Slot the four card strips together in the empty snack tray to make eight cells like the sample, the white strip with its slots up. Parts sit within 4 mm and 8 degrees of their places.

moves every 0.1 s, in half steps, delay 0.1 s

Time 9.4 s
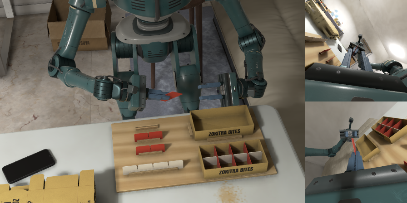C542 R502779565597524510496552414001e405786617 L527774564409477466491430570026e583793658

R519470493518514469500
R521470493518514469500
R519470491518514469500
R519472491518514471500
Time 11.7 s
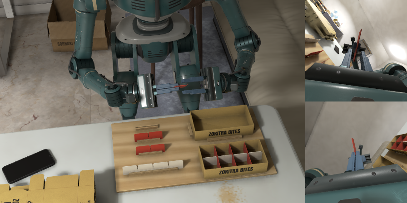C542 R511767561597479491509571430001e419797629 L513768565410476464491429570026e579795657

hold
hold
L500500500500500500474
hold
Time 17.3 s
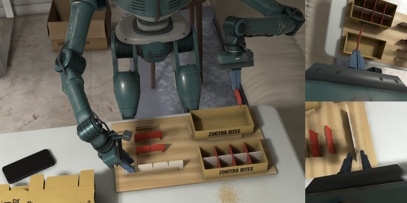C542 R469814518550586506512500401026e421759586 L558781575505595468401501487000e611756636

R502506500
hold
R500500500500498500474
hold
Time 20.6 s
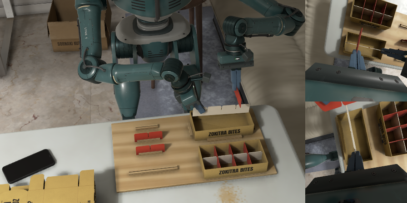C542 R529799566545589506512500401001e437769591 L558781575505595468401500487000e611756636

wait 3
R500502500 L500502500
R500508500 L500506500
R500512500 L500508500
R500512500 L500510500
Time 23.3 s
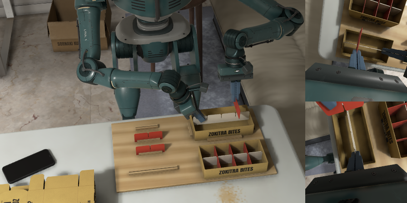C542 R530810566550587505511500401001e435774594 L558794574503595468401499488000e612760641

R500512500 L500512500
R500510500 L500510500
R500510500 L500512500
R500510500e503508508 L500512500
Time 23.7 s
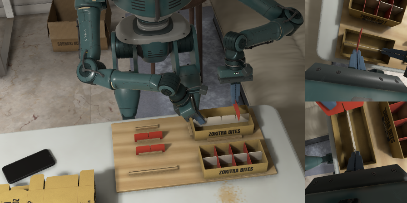C542 R530812566550586506511500401001e435775595 L558797574503594467401499488000e612760642

R500510500 L500512500
R500508500 L500510500
R500508500 L500512500
R500508500 L500512500500500502500
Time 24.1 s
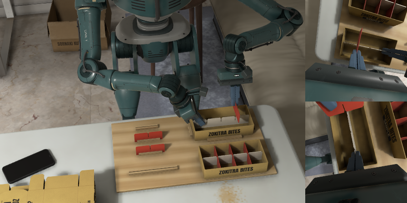C542 R530814566550586505512500401001e435776596 L558799574503594467401499488000e611761642

R500508502 L500508500
R500508500
R500506500
R500508500
R500500500
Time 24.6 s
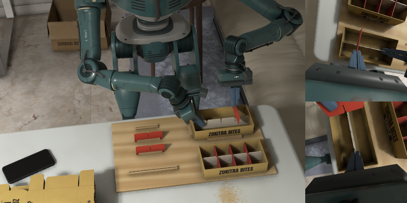C542 R530815566550586505512499401001e436776596 L558800574502594467401498488000e612761643

hold
hold
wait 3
L502502500
R501500504 L506504501498498502500
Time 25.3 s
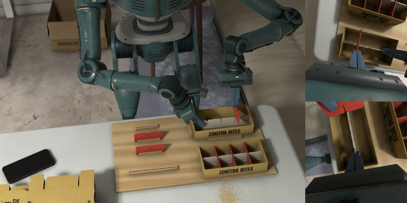C542 R530815566550586506512500401001e435776596 L558800574502594467401498488000e612761643

R499500504 L506506501
L502508500
L500510500
L500512500
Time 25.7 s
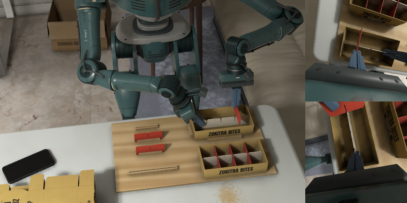C542 R529815566550586506512500401001e435776596 L559802574501594467401497487000e612761644

L500510500
L500510500
L498512500
L500512500
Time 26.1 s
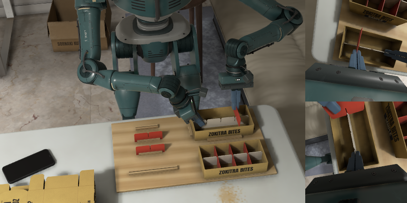C542 R529815566550586506512500401001e435776596 L559804574501594467401497487000e612761645

L500512500
L500512500
L500512500
L500512500
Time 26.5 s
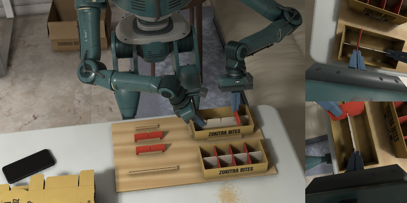C542 R529815566550586505512500401001e435776596 L559806574501594467401497487000e612762645

L500512500
L500512500
L500512500
L500516500
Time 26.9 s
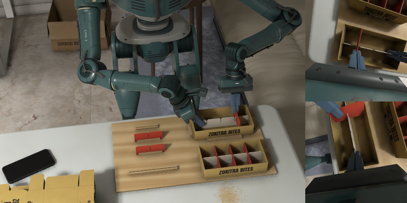C542 R529815566550587505511500401001e435776596 L559807574501594466401497487000e612763646

L498522500
L500502498500500500500
L500500500504500499500
R500502498
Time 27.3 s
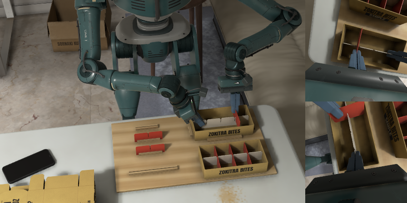C542 R529815566550586505511500401001e435776596 L559807574502594466401497487000e612763646

L500502500
L500502500500500502500
hold
hold
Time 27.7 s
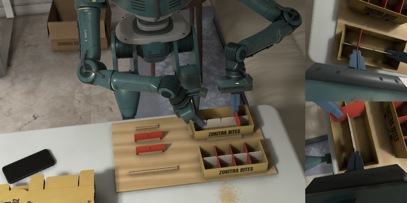C542 R529815566550586506512500401001e435776596 L559807574501594466401497487000e612763646

R502502500 L498502500502500500500
R504502499 L496500501
L496502501
L496502501
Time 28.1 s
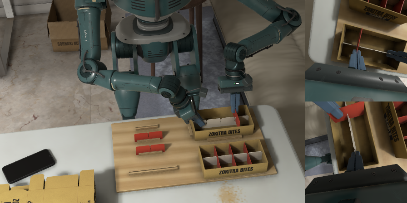C542 R529815566550586506512500401001e435776596 L559807574502594467401497487000e611763645

L498504500
L498508500
L500512500
L500512500
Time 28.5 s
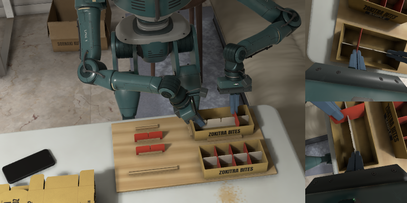C542 R530815566550586506512500401001e435776596 L558809574501594467401497487000e611764645

L500512500
L500512500
L500512500
L500512500
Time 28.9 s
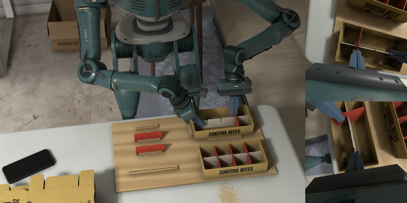C542 R530815566550586506512500401001e435776596 L558811574502594467401497487000e611764646

L500512500
L500512502
L500510502
L500512502
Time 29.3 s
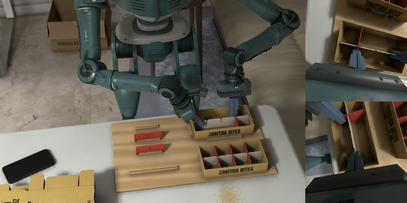C542 R530815566550587505512500401001e436776596 L558812574502594466401497487000e610765646

L500514502
L500516502
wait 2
L500502500
hold
L500502500
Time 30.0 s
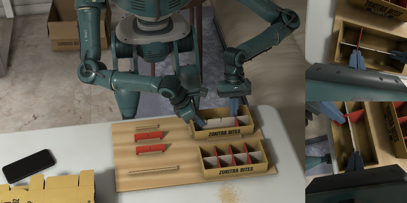C542 R530815566550586505512500401001e435776596 L558812574502594467401497487000e610765646

hold
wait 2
R500502498500500500512 L500502500500500500512
hold
hold
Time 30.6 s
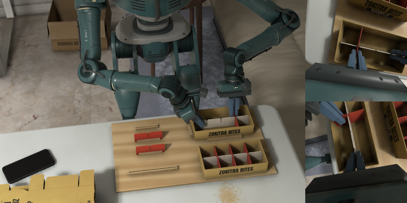C542 R530815566550587506512500401013e436776596 L558813574502594467401497487012e610765646

hold
R500498500500500500503 L500498500500500500504
hold
R498492500 L500494500
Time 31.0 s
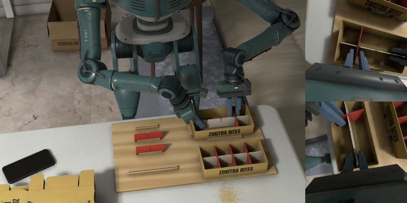C542 R530815566550587506512500401016e436776596 L558812574502594467401497487016e610765646

R496478501 L500486500
R488460498 L500472500
R477442495500500502500 L500460500
R454438489499500504510 L500446498500500500510
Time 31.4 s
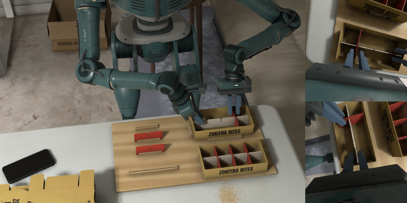C542 R528809566550587506512500401016e434775595 L558808574502594467401497487016e611764645

R428450481499500508500 L497436496
R411468475500500512500 L495436497
R405480472500498512500 L491440497
R400490471500498512500 L490448500
